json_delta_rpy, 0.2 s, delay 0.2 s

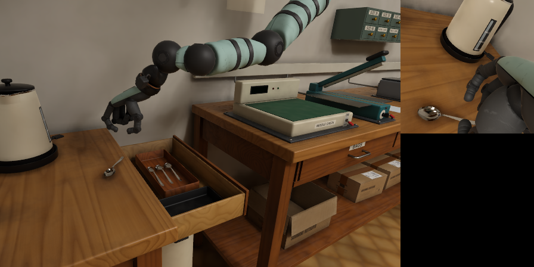R 695 -39 916, 9 5 -99, 62 -78 2, 13, tips 16 27 108, 23 66 109, 5 43 75, -11 40 67, -27 38 59. Base. Camera 855 611 1161, -50 -80 -35, -86 51 4

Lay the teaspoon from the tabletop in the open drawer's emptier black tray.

{"arm": {"position": {"x": -0.1, "y": 0.0, "z": -18.9}}}
